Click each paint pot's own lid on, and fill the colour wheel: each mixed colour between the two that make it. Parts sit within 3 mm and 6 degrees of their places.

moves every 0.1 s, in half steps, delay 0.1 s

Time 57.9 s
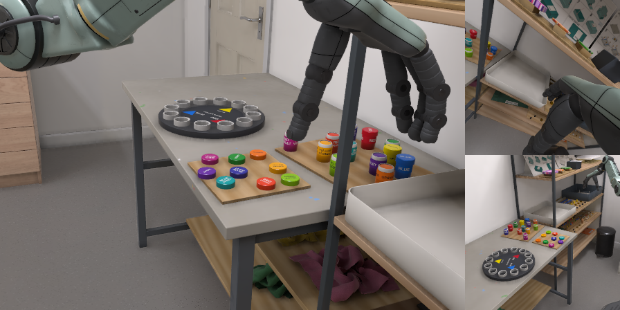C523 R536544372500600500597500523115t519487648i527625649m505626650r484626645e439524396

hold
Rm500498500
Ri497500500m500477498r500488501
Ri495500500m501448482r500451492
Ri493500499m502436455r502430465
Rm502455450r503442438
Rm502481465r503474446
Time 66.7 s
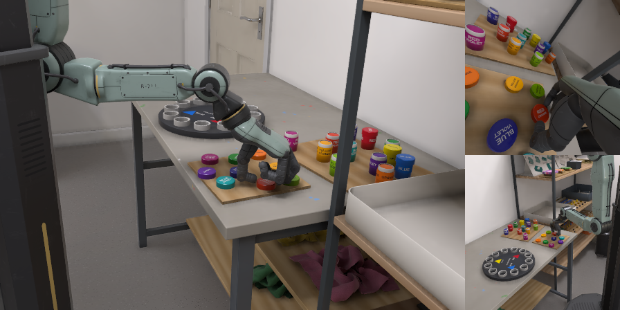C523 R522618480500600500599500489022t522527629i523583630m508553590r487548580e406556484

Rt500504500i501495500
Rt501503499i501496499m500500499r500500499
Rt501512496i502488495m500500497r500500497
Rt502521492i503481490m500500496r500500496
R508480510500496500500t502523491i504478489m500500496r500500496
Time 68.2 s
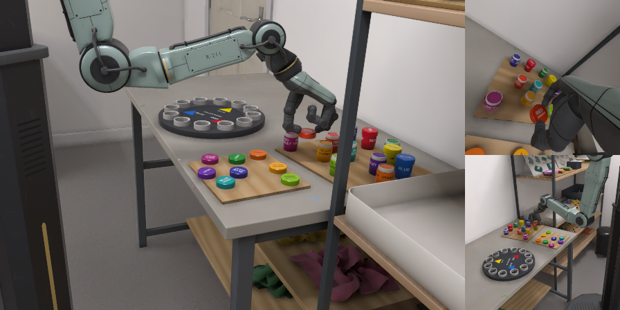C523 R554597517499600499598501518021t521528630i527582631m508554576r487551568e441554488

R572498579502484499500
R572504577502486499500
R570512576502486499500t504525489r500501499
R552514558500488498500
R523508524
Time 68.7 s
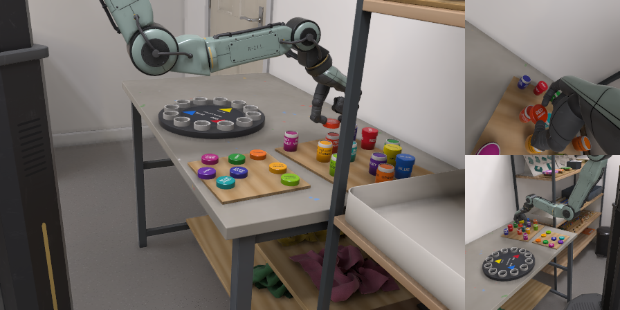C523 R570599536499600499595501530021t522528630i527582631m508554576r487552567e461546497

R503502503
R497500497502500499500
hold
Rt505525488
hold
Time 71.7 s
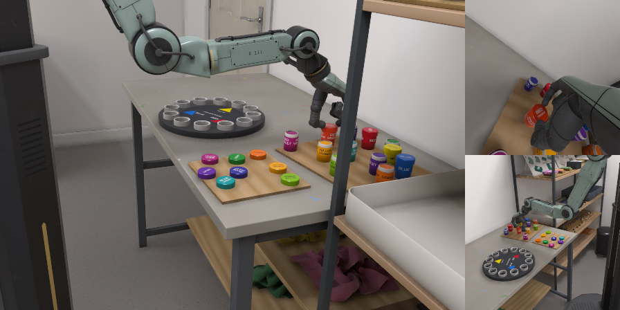C523 R563602542500600500594500535021t522529629i527583632m508554576r487552567e455548497

R411482563500486500500
R415486562500486500500
R417488563500486502500
R415488564501486502500
R413486564501486502500
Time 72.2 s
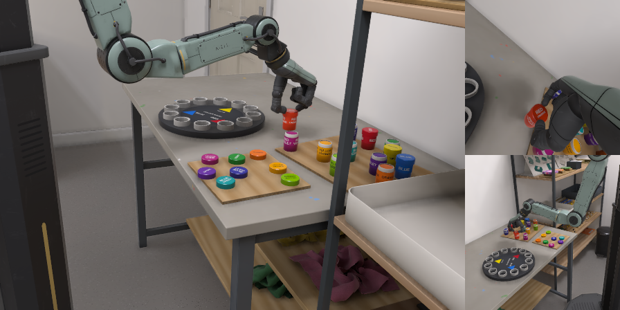C523 R539598559501600500588499547021t522529629i527583632m508554576r487552567e441553497

R413488564500486502500
R415492564500486502500
R417498565502486500500
R423502558502488500500
R450502536501492502500
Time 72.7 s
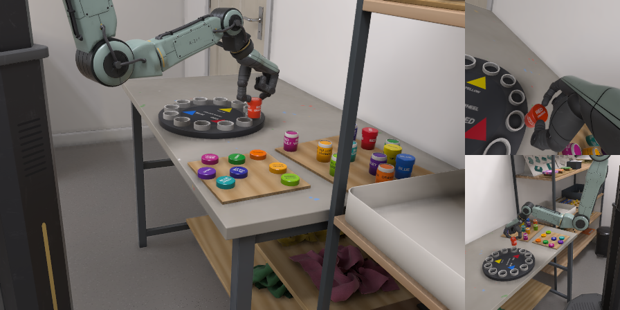C523 R514596576501600500581499558021t522529629i527583632m508554576r487552567e432555496

hold
hold
hold
hold
hold
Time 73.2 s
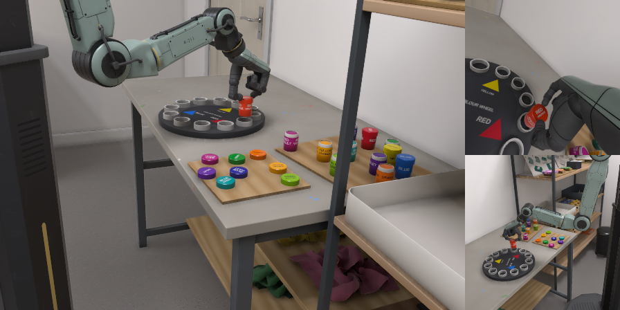C523 R514597577500600500581500559021t522529629i527583632m508554576r487552567e431555496

R498518501
R500534502
R500536500t504524489
R500528498
R500516498
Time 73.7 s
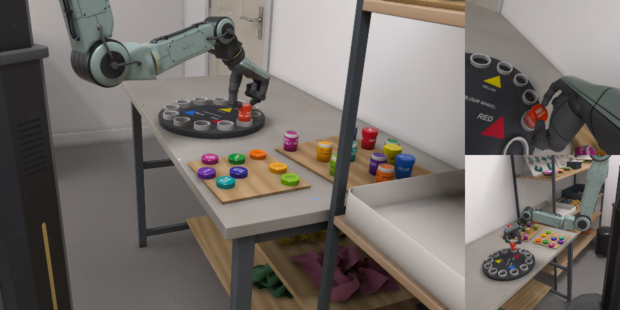C523 R513604577500600500581500559021t523529629i527583631m508554576r487552567e431555495

hold
hold
Rt502513496i500487495
Rt499500500i500499500
Rt500499500i500501500
hold
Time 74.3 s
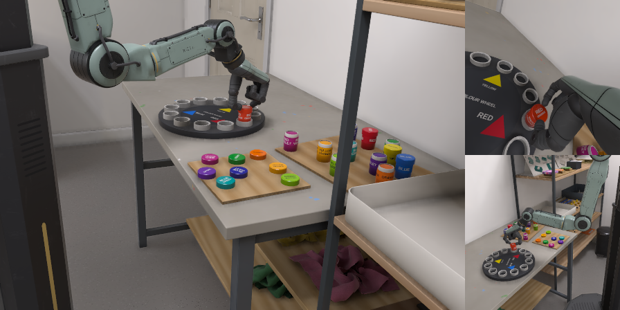C523 R513604577500600501581500559021t523528630i527582631m508554576r487552567e431555495

Rt500498500i500502500
Ri500502500
Rt500494500i500506500m500500501r500500501
Rt499494502i497508501m500499506r500498505
Rt499496501i496506501m500499507r500499506
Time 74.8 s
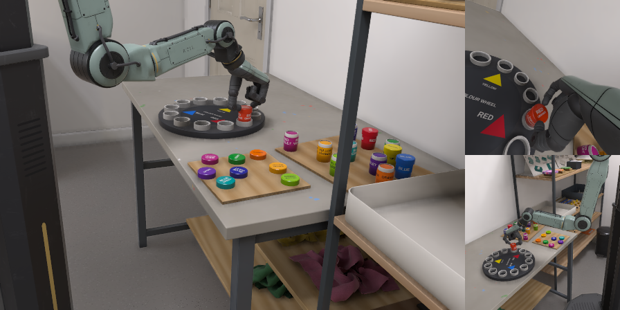C523 R513605577500600500581500559028t523523630i527587631m508554576r487552568e431555495

Ri496502501m500500507r500499506
R505492481500502500500i498500500m500500507r500499506
R513480444500508500500m500499506r500498505
R518480414500510500500m500499504r500498504
R521492402500510500500m500500502
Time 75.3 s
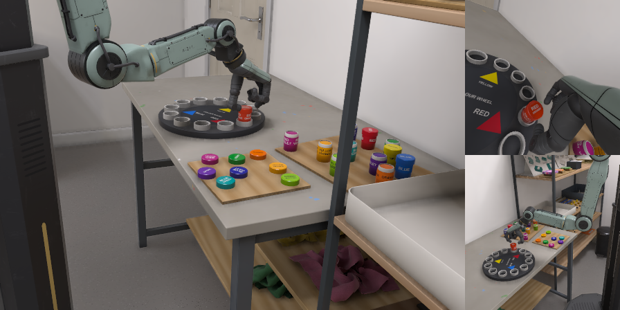C523 R515602569500600500583500556032t522521630i522591632m508552588r487549578e428556491

R521504400498510500500i499500500
R521510400498510500500m500500501r500500501
R521512402498512500500
R521514402498512500500
R523516403498510500500
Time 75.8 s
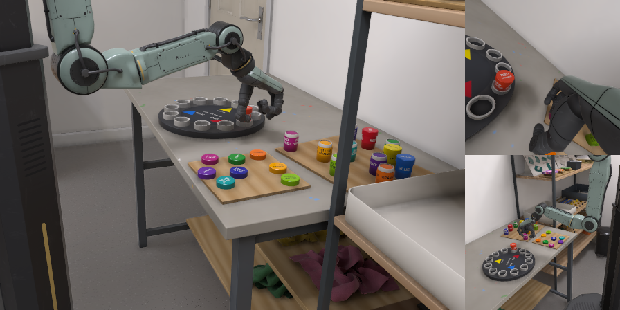C523 R522603541500600500588500547032t522521630i521591632m508552590r487548580e420556484

R521520402500510500500
R521520402498510500500
R521522402498510500500
R521528404498512500500
R520534408498512500500
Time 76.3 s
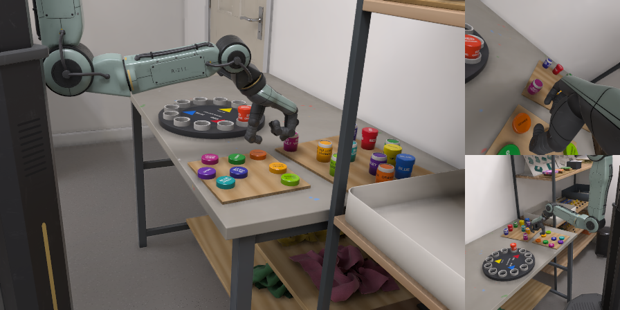C523 R528609514500600501592500539032t522521630i521591632m508552590r487548580e418556483

R516528432498508500500
R507514469
hold
hold
hold
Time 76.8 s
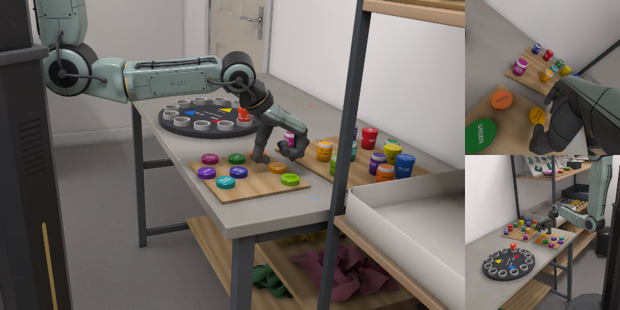C523 R531613503500600500594500534032t522521630i521591632m508552590r487548580e419556483

hold
hold
hold
hold
R498516500
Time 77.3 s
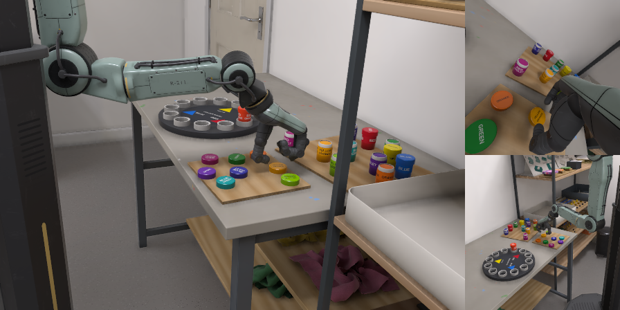C523 R531614503500600500594500534032t522521630i521591632m508552590r487548580e418556483

R498530500
R500522500
hold
hold
hold
Rt501504498i501496498
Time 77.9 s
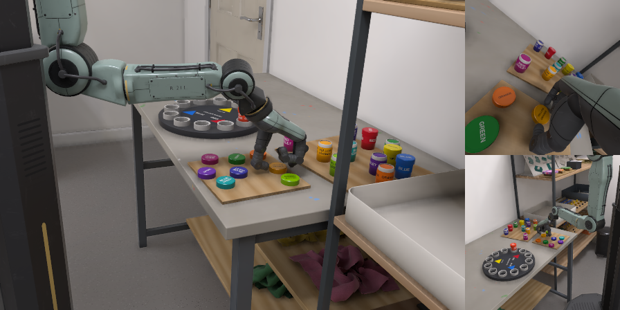C523 R531618503500600500594500534032t522521630i521591632m508552590r487548580e419556483

Rt501505498i501495498
hold
Rt500503500i500496500
Ri501495500
Rt500503500i501495500
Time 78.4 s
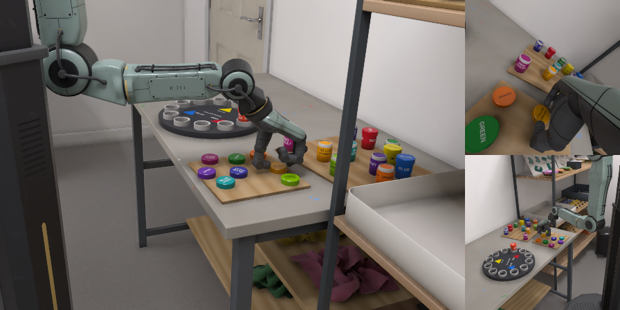C523 R531618503500600500594500534022t522527629i523583630m508552590r487548580e419556483

Rt500504500i501495500
Rt500502499i500498499
Rt501509497i501491496m500500497r500500497
Rt501515494i502485493m500500496r500500496
R512488509t502517494i503483492
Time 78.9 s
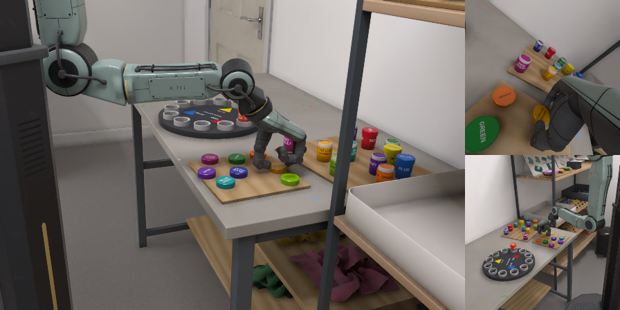C523 R531618503500600500594500534021t522528629i523583631m508552587r487548577e419556483

R538462523t501519493i503481492m500500496r500500497
R560448535500498500500m500500496r500500497
R571450539t501519493m500500496r500500497
R575458540500498500500m500500496r500501497
R574460542500496500500m500500496r500501497
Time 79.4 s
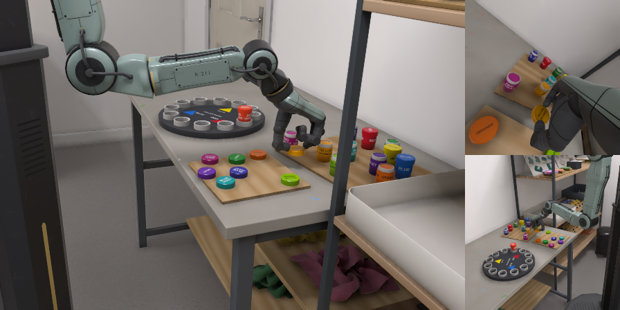C523 R547606512500600500594500535021t522527630i523582631m508553581r487549572e435555485

R572464544
R574470542m500501497r500501497
R558480532
R527490517
Rm500501499r500502498
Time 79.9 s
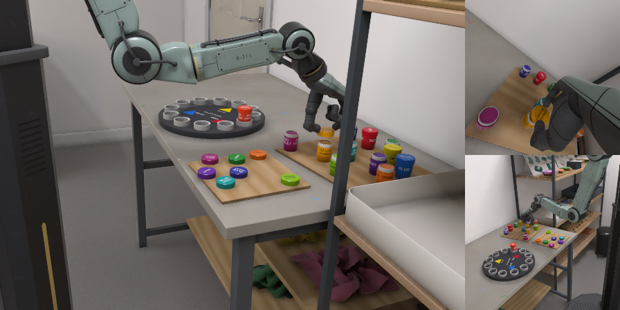C523 R563599522500600500593501537021t522527630i523582631m508554577r487550569e452550490

hold
hold
R500500500500498500500
R502504500
R502522500
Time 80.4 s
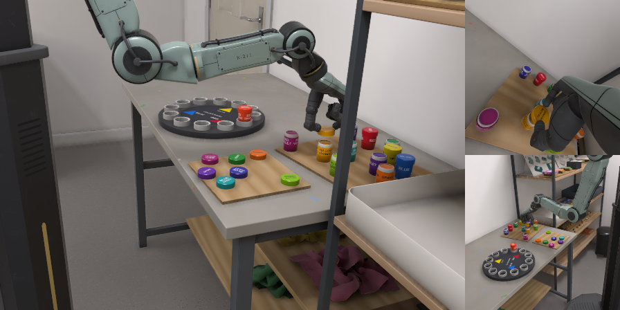C523 R562600522500600500593500537022t522527630i523582631m508554576r487552567e452550490

R500540500
R500538500
R500528500
R500524500
R498526500
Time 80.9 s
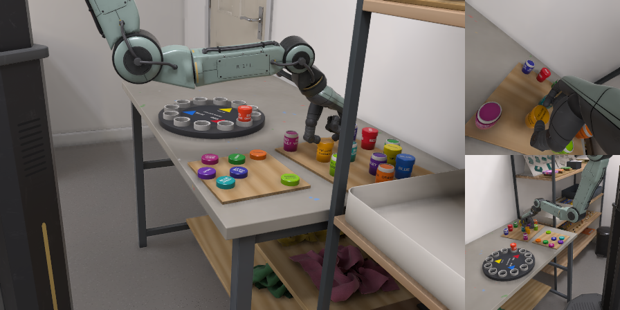C523 R563607522500600500593500537022t522527629i523582631m508554576r487552567e452550490

R494536499
R494542501
R494542501
R494534499
R498504500
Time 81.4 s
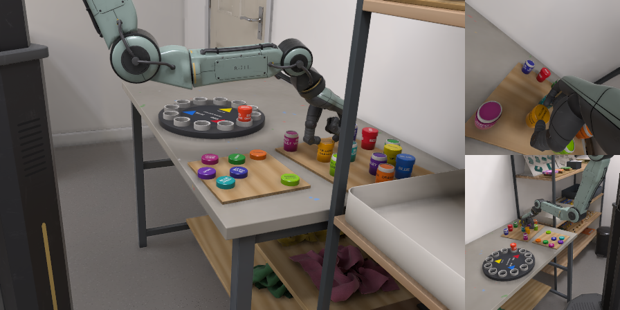C523 R563608521501600500593499537022t522528628i523583630m508554576r487552567e452550490

R500474502
R502470500
R500478500
hold
hold
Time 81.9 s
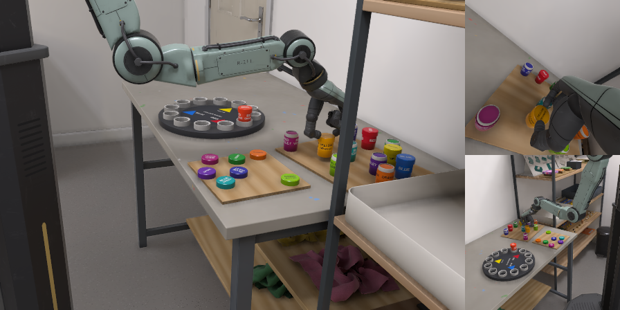C523 R562604522500600500593500537022t522527630i523582631m508554576r487552567e452550490

hold
hold
R500500500
hold
R500500500
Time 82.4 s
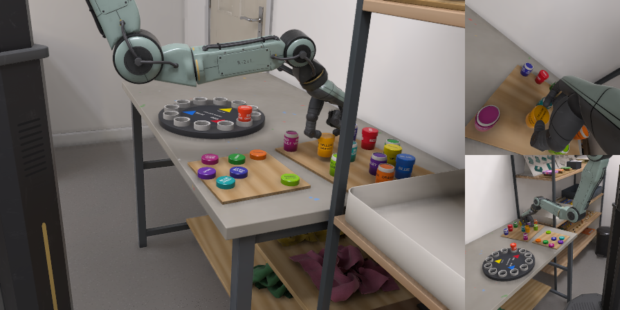C523 R563604522500600500593500537022t522527630i523582631m508554576r487552567e452550490

hold
hold
hold
R489466522500496500500
R476436550500492500500
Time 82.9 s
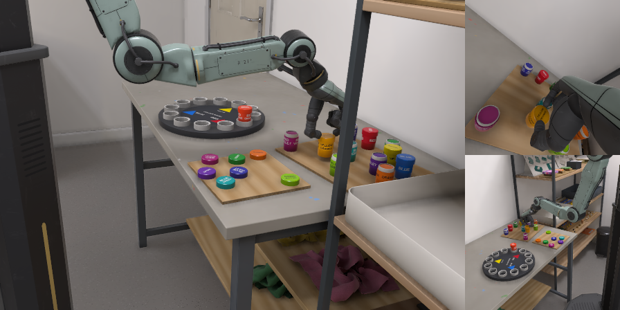C523 R561599525500600500592500539022t522527630i523582631m508554576r487552567e452550490

R465444572500490500500
R457470586500490500500
R455486594500490500500
R455492596502490500500
R455496594502488500500
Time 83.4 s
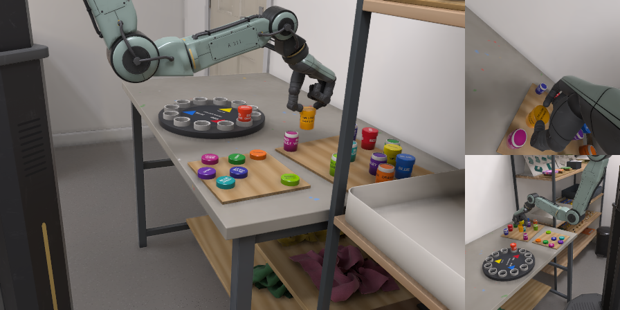C523 R550592547501600500588499547022t522527630i523582631m508554576r487552567e448551496

R455500594501488502500
R455500594501490502500
R455500594500490500500
R455500594500490500500
R455500594502490500500
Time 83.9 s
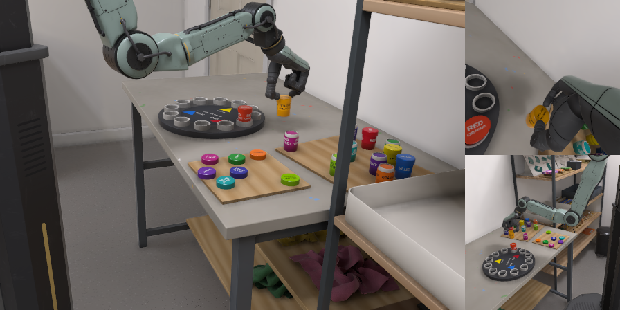C523 R536592575500600499583500556022t522527630i523582631m508554576r487552567e446550503

R456502592502490500500
R453502594502490500500
R455504594502490500500
R455508594502490500500
R456516590500490500500
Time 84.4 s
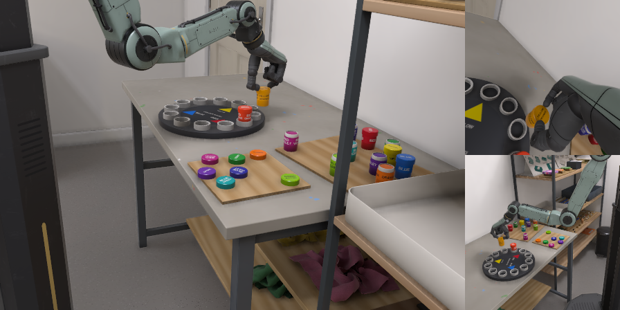C523 R524594599500600500578500563022t522527630i523582631m508554576r487552567e446548513

R460520583500490500500
R476514550
R492504515
hold
hold
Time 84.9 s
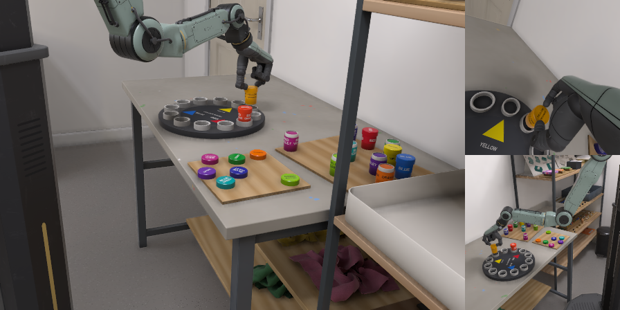C523 R518597610500600500575500566022t522527630i523582631m508554576r487552567e446546519

hold
hold
R500518500t502520491i503483492
R500534500
R500536500
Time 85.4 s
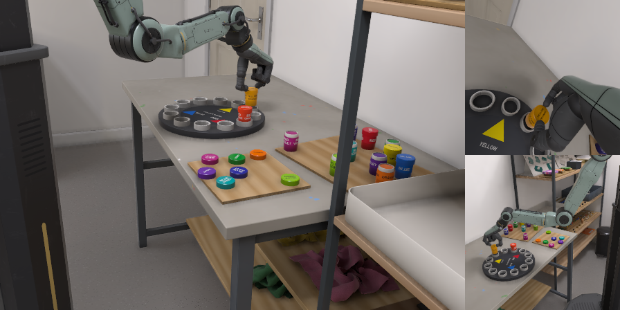C523 R518601610500600500575500567022t522528630i523582631m508554576r487552567e446546519

R502526500
R502514500
R500504500
hold
hold
R500502500t500510497i501490497
